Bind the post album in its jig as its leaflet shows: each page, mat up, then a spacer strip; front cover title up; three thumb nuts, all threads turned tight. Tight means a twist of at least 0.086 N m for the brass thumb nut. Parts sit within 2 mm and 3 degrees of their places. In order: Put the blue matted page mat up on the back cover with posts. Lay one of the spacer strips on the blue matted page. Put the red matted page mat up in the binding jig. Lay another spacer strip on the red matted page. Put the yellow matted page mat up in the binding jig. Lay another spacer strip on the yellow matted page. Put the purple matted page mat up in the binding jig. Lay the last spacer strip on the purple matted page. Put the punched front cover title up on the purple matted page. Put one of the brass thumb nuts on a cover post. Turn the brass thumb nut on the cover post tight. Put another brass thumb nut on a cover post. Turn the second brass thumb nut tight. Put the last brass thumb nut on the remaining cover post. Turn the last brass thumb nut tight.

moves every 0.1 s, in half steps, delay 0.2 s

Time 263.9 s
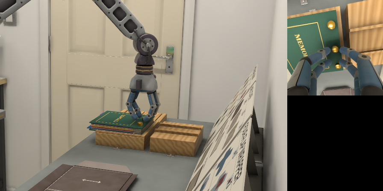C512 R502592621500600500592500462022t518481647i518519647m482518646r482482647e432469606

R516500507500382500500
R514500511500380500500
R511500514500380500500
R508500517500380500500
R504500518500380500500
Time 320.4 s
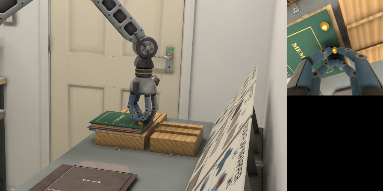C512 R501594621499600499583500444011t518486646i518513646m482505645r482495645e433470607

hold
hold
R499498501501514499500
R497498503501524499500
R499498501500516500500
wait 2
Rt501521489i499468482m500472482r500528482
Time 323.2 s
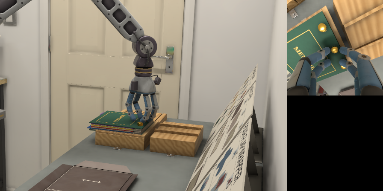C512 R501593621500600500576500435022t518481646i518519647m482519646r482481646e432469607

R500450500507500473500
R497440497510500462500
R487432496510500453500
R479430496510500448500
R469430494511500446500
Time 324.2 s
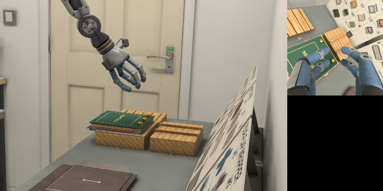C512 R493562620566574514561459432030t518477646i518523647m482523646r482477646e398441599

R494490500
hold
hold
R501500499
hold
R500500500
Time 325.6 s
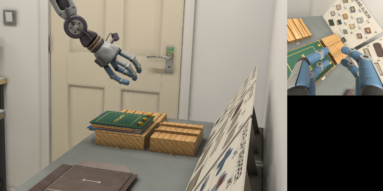C512 R491557619575565516555454431030t518477646i518523647m482523646r482477646e392438598

done
